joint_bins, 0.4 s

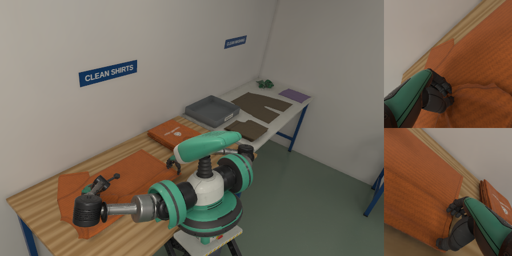R joints 74 61 -74 126 -135 67 -125, 493 -146 823, 0 0 -100, 97 23 0, 67, tips 15 6 125, 21 88 125, 4 87 125, -12 88 122, -27 88 109. L joints -18 108 9 120 53 -46 72, 501 361 819, -1 1 -100, -97 -23 1, 4, tips 15 -38 124, 22 -57 126, 3 -56 125, -13 -62 123, -30 -63 111. Torso joints 181. Base. Camera -589 691 1964, 65 -57 -51, -60 -79 11

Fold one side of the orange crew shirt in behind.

128 128 128 128 128 128 128 178 128 128 128 128 128 128 128 128 128 128 128 128 128 128 128 121 133 133 124 130 131 130 133 128 137 127 128 121 127 128 121 127 128 124 127 129 124 127 128 128 128 128
